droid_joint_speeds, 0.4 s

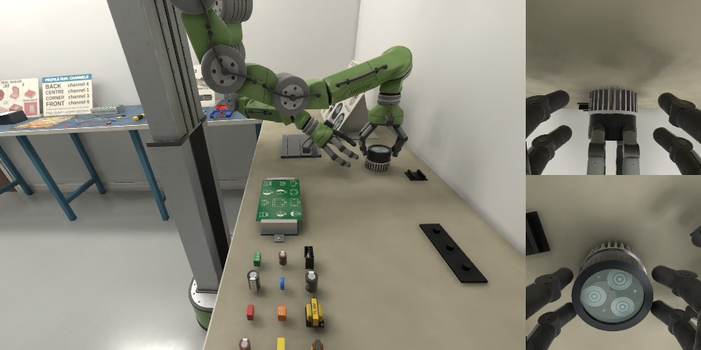R joints -17 13 39 52 133 130 -19, 558 -51 63, 0 0 -100, -98 19 0, 70, tips 19 -43 146, 18 43 146, -18 44 146, -18 -43 146. L joints -47 -23 21 99 -20 -64 -24, 470 -37 47, 81 -14 -57, 16 99 0, 79, tips 18 48 147, 18 -48 147, -18 -48 146, -18 48 147. Torso joints 780. Base. Camera 273 -784 413, -12 85 -51, 99 9 -8

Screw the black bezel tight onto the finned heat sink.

[0.00, -0.08, 0.26, -0.26, 0.08, -0.11, -2.01, 0.44, 0.000, 0.000, 0.000, 0.000, 0.000, 0.000, 0.000, 0.000, 0.000, 0.000, 0.000, 0.000, 0.00, 0.00, 0.00, 0.00, 0.00, 0.00, 0.00, 0.37, 0.000, 0.000, 0.000, 0.000, 0.000, 0.000, 0.000, 0.000, 0.000, 0.000, 0.000, 0.000, 0.000, 0.000, 0.000, 0.000]
